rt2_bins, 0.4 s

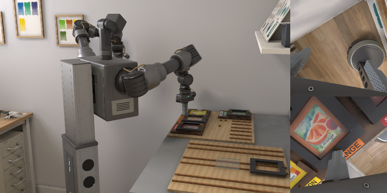R 557 4 65, 0 0 -100, -99 -17 0, 0. L 376 515 230, 0 0 -100, 0 -100 0, 110. Base. Camera -673 -1569 650, 50 83 -23, 85 -52 -1

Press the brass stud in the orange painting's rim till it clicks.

0 128 128 117 128 128 128 255 128 128 128 128 128 128 0 128 128 128
